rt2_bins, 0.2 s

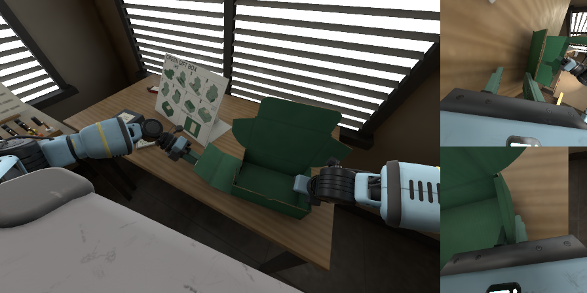R 518 -142 22, 41 4 -91, 2 -100 -3, 9. L 485 243 36, 10 -78 -62, -10 -63 77, 45. Base. Head 22 48. Camera 174 29 537, 62 25 -74, 37 -93 0

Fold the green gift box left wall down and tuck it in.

0 128 129 128 122 127 128 255 129 113 140 119 133 127 150 128 128 128 128 128
